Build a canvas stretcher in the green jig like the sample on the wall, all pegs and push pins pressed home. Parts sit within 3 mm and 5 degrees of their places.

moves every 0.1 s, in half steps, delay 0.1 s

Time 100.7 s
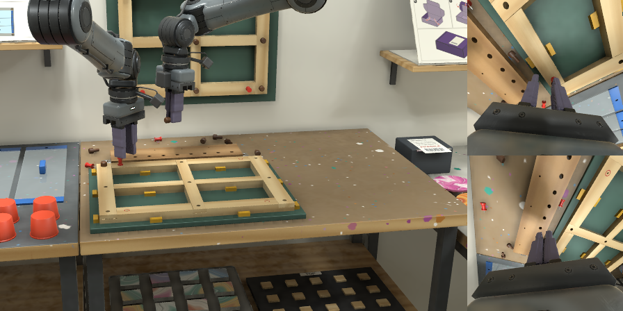C519 R465624668496600494574499432007e544541662 L439638646499600499448498415028e425545566

R488494481500470503500
hold
hold
R500500500500500500500
hold
L500520497
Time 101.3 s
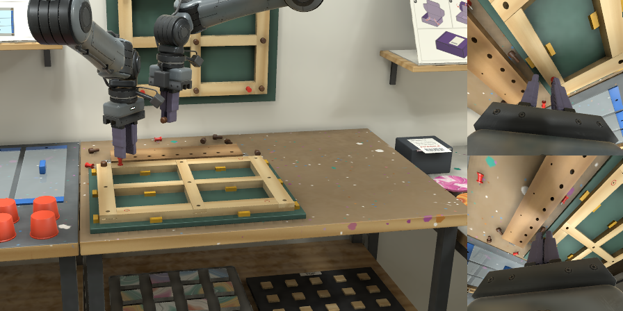C519 R463623665495600493585500448007e542540664 L439638646499600498448498415028e425546566

L499500499
L503480500507500496500
L521466510523500486500e514492454
L542466518540500475500
L560472525560500465500
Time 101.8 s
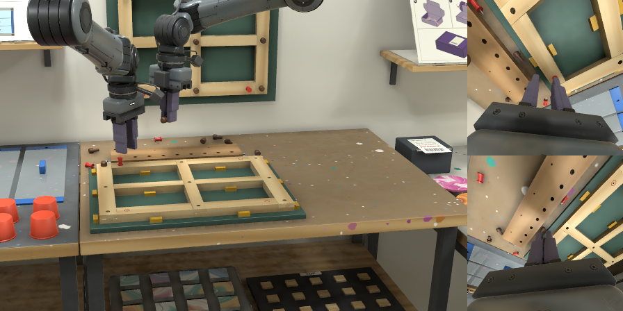C519 R463623665495600493585500448007e542540664 L440635647504600506448507415027e426545561

L569474531576500455500e553472428
R500500500 L557472523580500454500e527478447
L539468512579500452500e502488470
L523468501575500454500
L504468493572500456500
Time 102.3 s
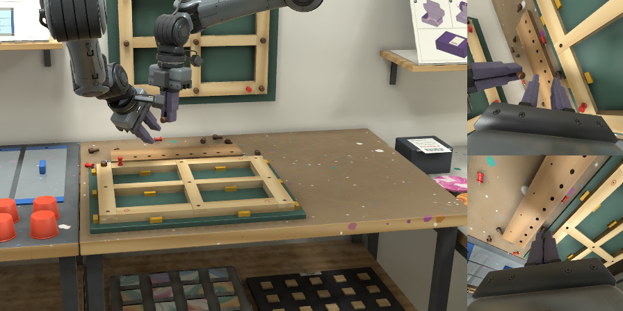C519 R463623665495600493585500448007e542540664 L455627653539567563465574443027e436539545

L494472494566500462500
L503476511553500469500
L507484521539500477500
hold
L500500503506500497500
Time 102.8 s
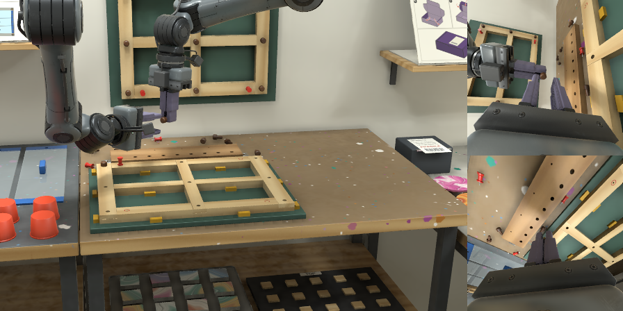C519 R463623665495600493585500448007e542540664 L457620654552511585494599491027e423544558

hold
hold
L510502516
L518502527
L519502532
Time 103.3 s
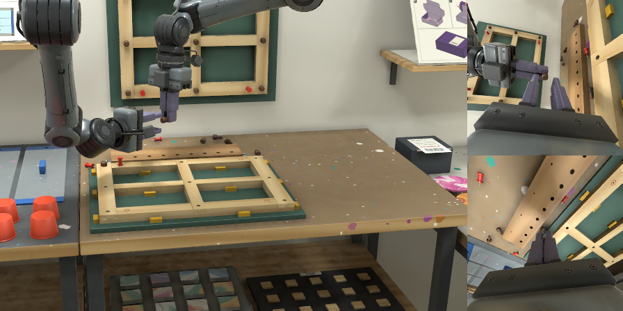C519 R463623664495600493585500448007e542540664 L458620655552508585495600493027e422545562

L512502524499500501474
L507502513
hold
hold
hold
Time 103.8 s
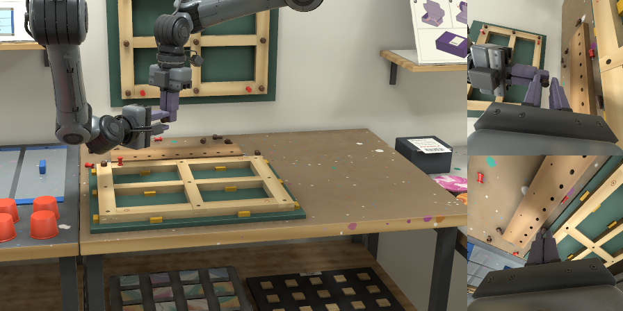C519 R463623665495600493585500448007e542540664 L461620661552509585495600492015e424545566

hold
hold
hold
R500500500500500500514
hold
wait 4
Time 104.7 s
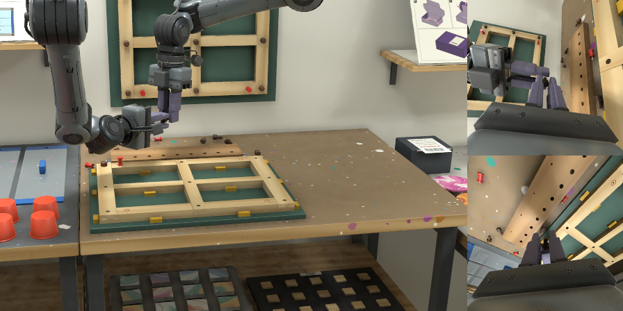C519 R463622665495600493585500448021e542540664 L461620661552509585495600493014e424545566

R500490500 L497500494
R501470501 L490498484
R514472506500496500500 L493502481490500504500
R538496514501488499500 L506508489476500512500
R570518521504478499500 L520514495460500525500
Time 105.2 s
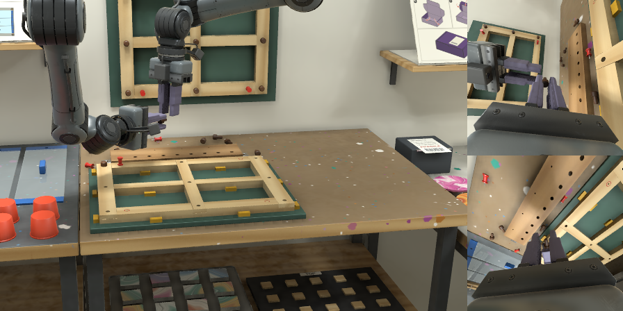C519 R464618665495600493586501449021e543540664 L459620658552512585494599490014e425545561

R591528529504470499500 L524520493444500534500
R603530532504466499500 L522522488435500539500
R602530535506466500500 L519522488434498541500
R604532534506466500500 L519520488434498541500
R604532534504466499500 L520518484433500539500e536500526
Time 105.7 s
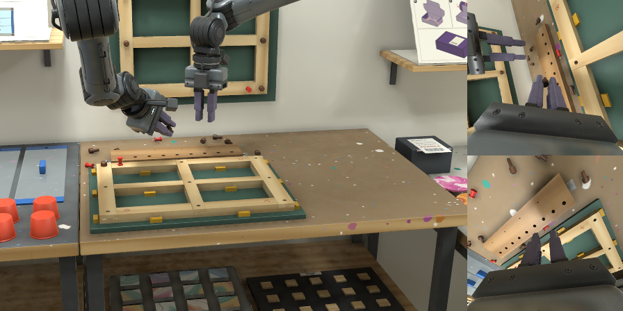C519 R488625673498600496597501474021e563531671 L465626656539566564465575444014e443539547

R601534534504466499500 L522518482433502539500e486522555
R600538532504468499500 L522520482433502539500e457536594
R584542527504474499500 L517522481440502535500
R556544518503482500500 L510524485453500529500
R527536508501490501500 L500520489471500519500
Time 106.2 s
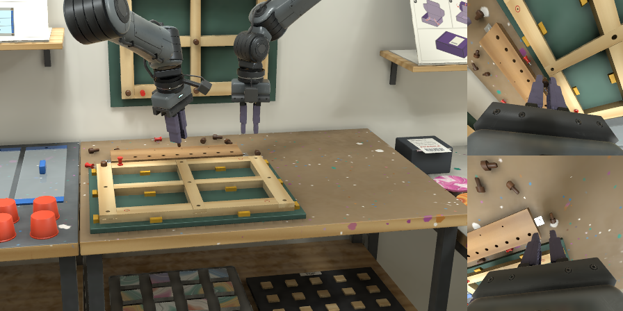C519 R515635681500600500600500504021e578520675 L471630651509599513449516416014e441543564

R508518503500496500500 L496510496487502510500
R501504499
hold
hold
hold
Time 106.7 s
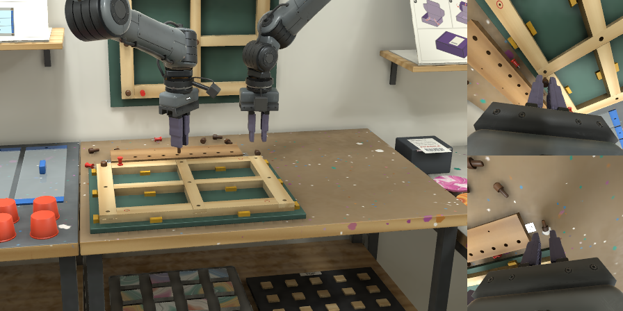C519 R519640682500600500600500508021e578520675 L471633649500600500448500415014e440544574

hold
L499502501
hold
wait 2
R498514516500496500500 L504512499
R497528528500492500500 L507524496
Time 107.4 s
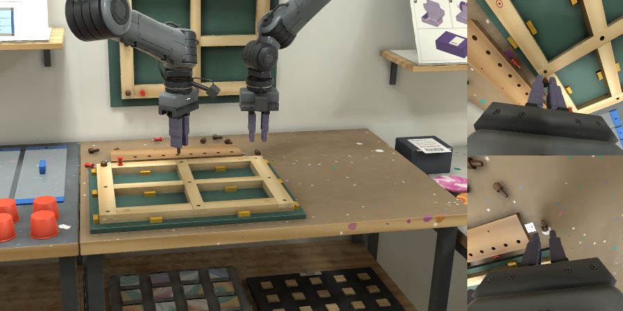C519 R519640682500600500600500508021e578520675 L470633650500600500448500415014e440544574

R495532530500492500500 L507524496
R498532521500494500500 L503520497
R498532513 L501518499
R500526506500498500479 L501514501
R500516500
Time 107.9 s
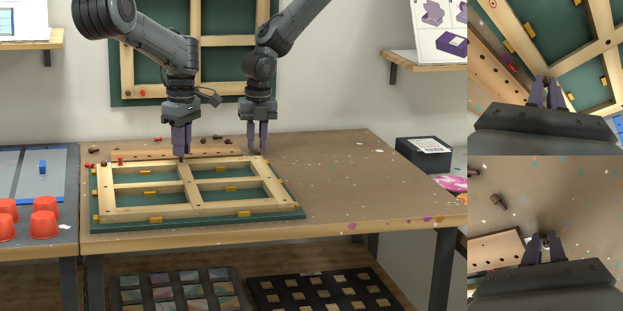C519 R518648688500600500599500514021e571524676 L472638649500600500448500415014e443544576

L497512500
hold
hold
hold
hold
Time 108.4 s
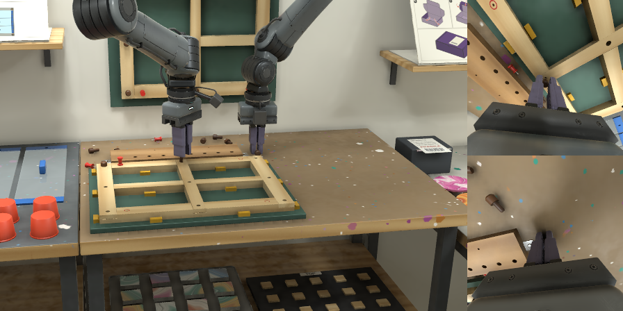C519 R518650688500600500599500514007e570525675 L472639649500600499448499415014e443544576

hold
hold
L497506500
L497512500
L497514500
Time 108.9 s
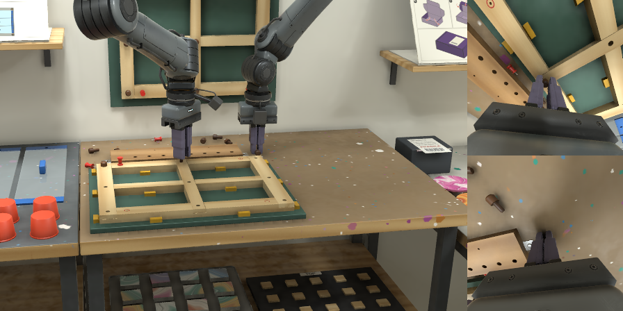C519 R518650688500600500599500514007e570525675 L472640649500600500448500415014e443544576

L499514501501500501513
hold
hold
hold
hold
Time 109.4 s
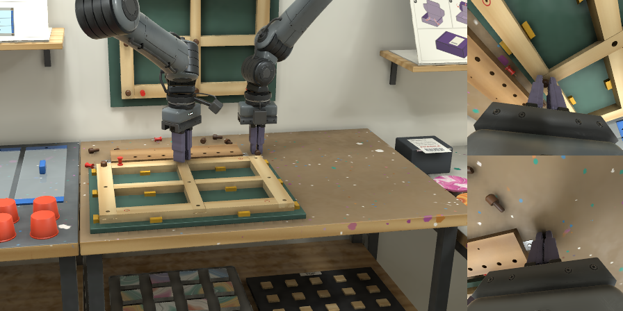C519 R518650688500600500599500514007e570525675 L472642649500600500448500415016e444544577

hold
hold
Le492502500
Le480504500
L497498500e477504499
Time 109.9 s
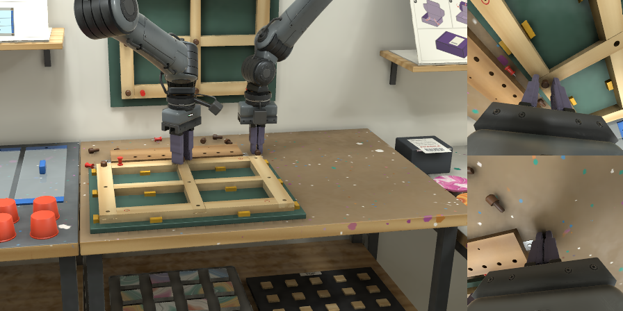C519 R518650688500600500599500514007e570525675 L472643649500600500448500415027e443544577

L499484499e482504492
L503470500e486504488
L507476513
L515494527
L514510523
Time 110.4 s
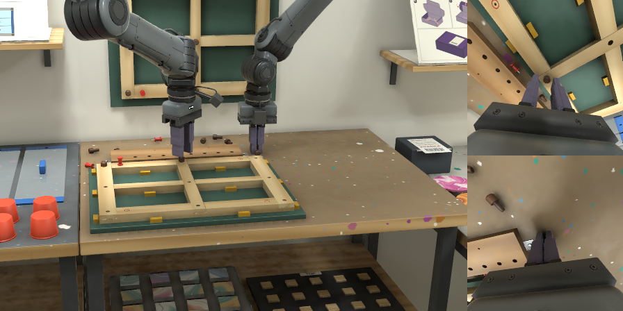C519 R518650688500600500599500514007e570525675 L473638651500600500448500415027e439545577

L505518509
L499522499
L499524499e500498508
L500524497e497500508
L500524497501500499500
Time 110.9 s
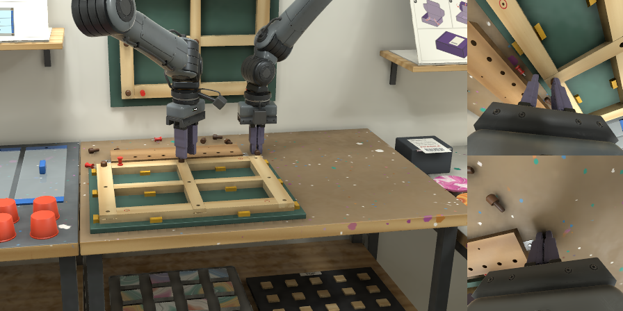C519 R518650688500600500599500514007e570525675 L474640653499600499448499415028e442544582

hold
hold
R501474501 L499500499
R497450497500502500500 L499480499506500497500
R475438488500510500500 L503462503512500492500
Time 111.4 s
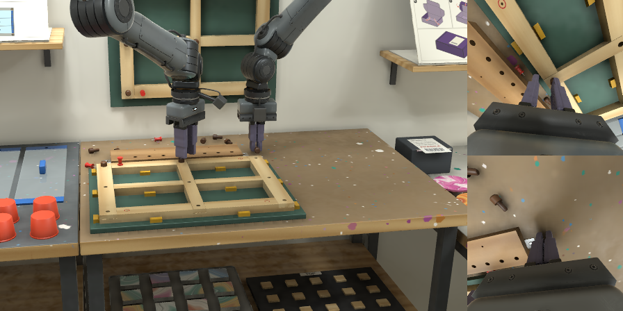C519 R518647688500600500599500514007e571524676 L474640653499600499448499415027e441544582

R445440477499522501500 L503456506523500486500
R422452467496530501500 L501468510544500474500
R409462460494534503500 L501476516562500463500e503484378
R403468457494538503500 L491478511570500458500e489480387
R403470460494538500500 L480474508573500458500e467482410
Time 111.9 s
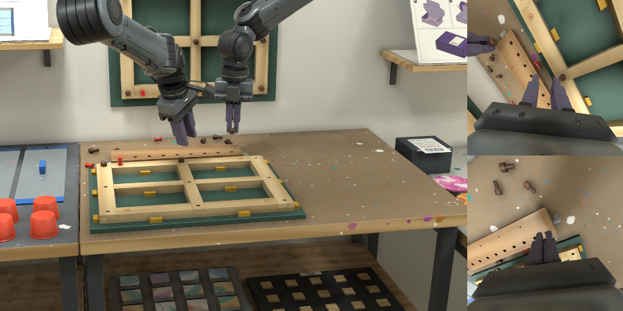C519 R500633680498600497599502489007e570526675 L475631656522591535452541422027e439543561

R403470460494538500500 L465472495572500456500
R406470460494536500500 L452470485572502456500e444494462
R406472460494534500500 L440470477572502456500e458502493
R408474461494534500500 L433468473569500456500e462514533
R422480464497524500500e436528465 L448474492556500463500e459520564
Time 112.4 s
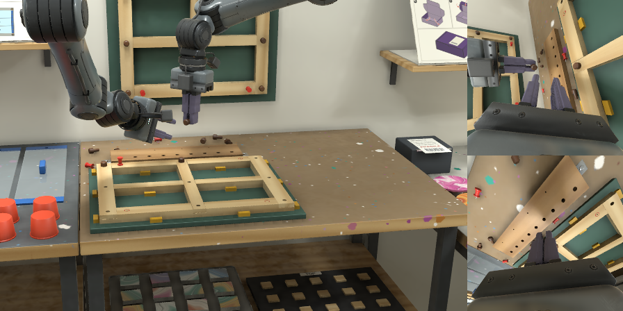C519 R473625669496600493590501456007e553537668 L462623653549537579480593469027e428541546

R441488473497514500500 L471482516537498475500
R472496488 L492492521520500486500
L500498508507500496500
R501502499
hold
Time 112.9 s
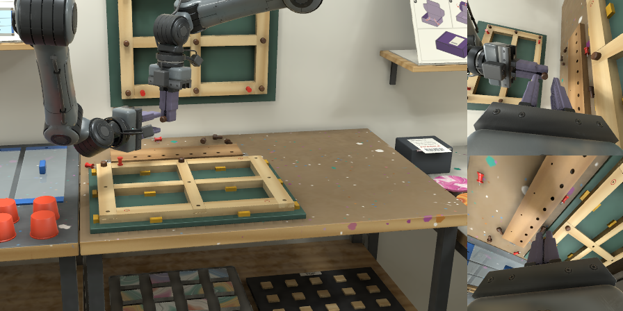C519 R463622665495600492585500448007e542541662 L457620655552508585496600493027e420544560

hold
hold
L510502513
R500500500 L518502527
L518502533
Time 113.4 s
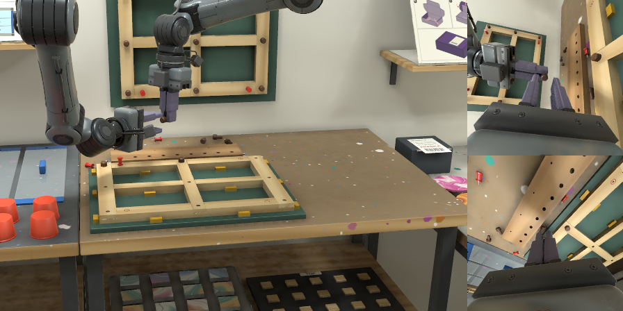C519 R463623665495600492585500448007e542541662 L458620656552509585496600493027e421545560

L512502524499500501474
L507502513
hold
hold
hold
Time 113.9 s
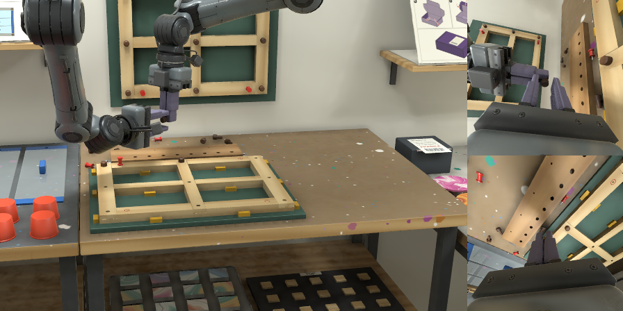C519 R463622665495600492585500448007e542541662 L461620661552509585495600492025e423545564

hold
hold
hold
R500500500500500500514
hold
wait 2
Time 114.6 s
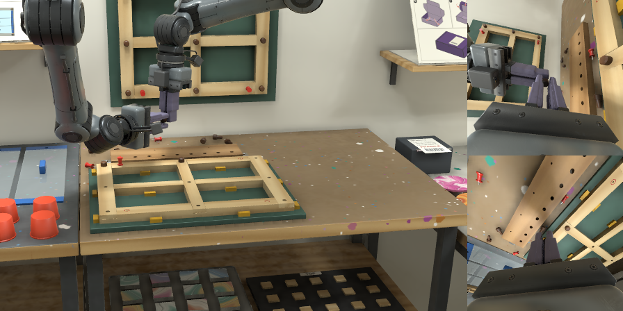C519 R463623665495600492585500448016e542541662 L460620661552509585495600492014e423545564

hold
hold
R500490500 L497500494
R501470501 L490498484
R498470510503512500515 L486500474494500503500
R494492522507534499500 L485506470486500508500
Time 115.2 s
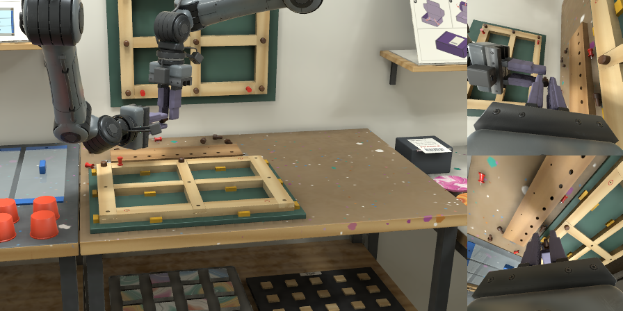C519 R463619665495600492585500448021e542541662 L460620659552509585495600492014e422545563

R491510534510554499500 L484510463474500516500
R485518545514570500500 L476514451461500523500
R483520552517580503500 L467516440453500529500
R485520553517584509500 L465514434451500530500
R485518553517584512500 L465514434451500530500
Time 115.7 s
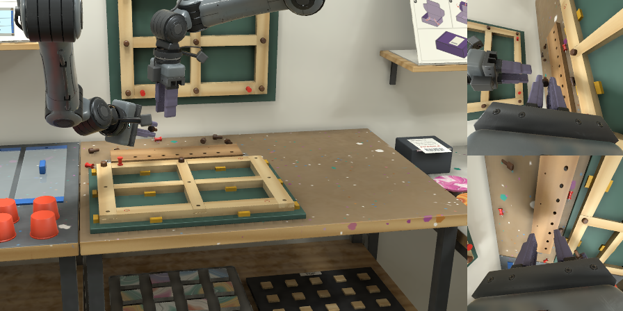C519 R460621675494600505547507412036e543542659 L453623647548542577478591464014e427539542

R483518555517584515500 L465514434450500531500
R482518556515582519500 L463514433448500530500
R485518556515582522500 L465514428448500530500
R483520555515582524500 L465512428450500531500
R482520553515580527500 L463512430450500531500
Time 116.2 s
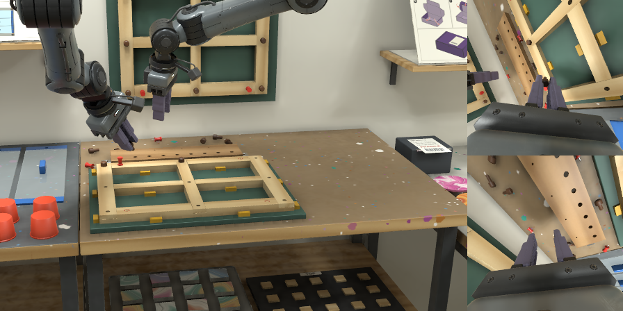C519 R456626690492597525469521407036e543541661 L443627629529583547457555429014e430531529

R482522553516578532500 L463514430450500529500
R482526553516576534500 L465518431450500529500
R483532546513566531500 L470522443460502525500
R488538536511550526500 L481524463474502516500
R494532522505532517500 L491520481486500508500
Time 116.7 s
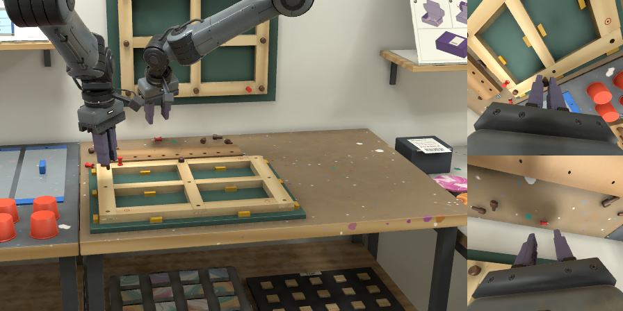C519 R452634704491590543412513455036e533543659 L433631611504600506448507415014e425531528

L497510494
R499502501501502501500
hold
hold
L503514500
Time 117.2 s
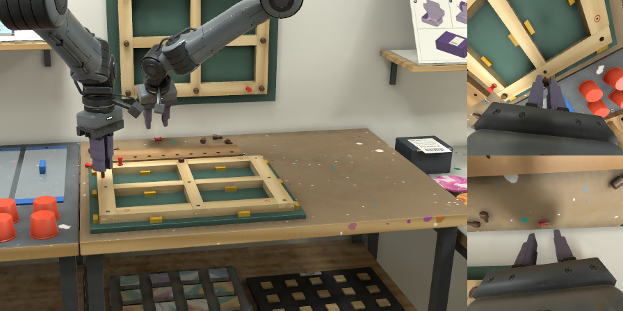C519 R451638707491588547405507468036e528543657 L432633608500600500448500415014e423533530

L507526499
L507526499
L503520500
L499516501
L500514500
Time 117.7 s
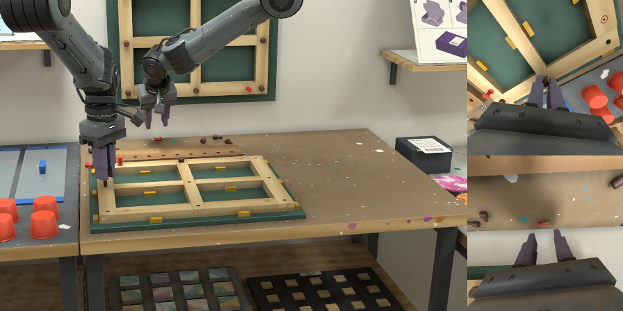C519 R451638707491588547406507468036e528543657 L433638608500600500448500415014e423534532

hold
hold
L499512499
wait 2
L500504500
L500500500
L500498500
